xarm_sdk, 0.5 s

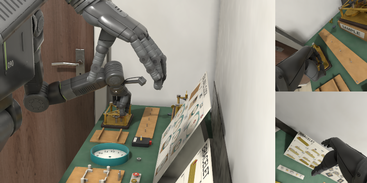R 429 -372 434, 0 0 -100, 100 0 0, 96, tips 15 -12 123, 21 106 124, 4 106 125, -13 107 122, -28 104 102. L 295 483 55, 0 0 -100, -9 -100 0, 8, tips 18 -31 106, 18 -64 108, 6 -43 74, -10 -40 66, -21 -39 59. Base. Camera 540 -1077 621, -12 95 -28, 99 13 2
right.set_servo_cartesian([429.3, -371.8, 433.7, -179.9, -0.2, 89.9])
right.set_gripper_position(850)
right.move_thumb(14.9, -12.1, 123.1)
right.move_index(21.1, 105.6, 124.2)
right.move_middle(3.9, 106.3, 125.3)
right.move_ring(-12.5, 106.7, 121.6)
right.move_little(-28.1, 104.4, 102.2)
left.set_servo_cartesian([295.1, 483.1, 55.1, 179.8, -0.2, -5.1])
left.set_gripper_position(68)
left.move_thumb(17.5, -30.8, 106.3)
left.move_index(18.0, -63.8, 108.3)
left.move_middle(6.0, -43.2, 74.0)
left.move_ring(-9.6, -40.4, 65.9)
left.move_little(-20.9, -39.5, 59.4)
base.move(0.0, 0.0, 0.0)

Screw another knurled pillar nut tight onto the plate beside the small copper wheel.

right.set_servo_cartesian([429.0, -371.7, 433.8, -179.9, -0.1, 89.9])
right.move_thumb(14.9, -12.0, 123.1)
left.set_servo_cartesian([294.6, 483.2, 53.7, 179.8, 0.0, -5.3])
left.set_gripper_position(63)
left.move_thumb(17.5, -32.3, 106.3)
left.move_index(17.9, -62.2, 108.2)
left.move_middle(5.7, -43.3, 73.7)
left.move_ring(-9.8, -40.5, 65.4)
left.move_little(-20.6, -39.5, 59.4)
base.move(0.0, 0.1, 0.0)
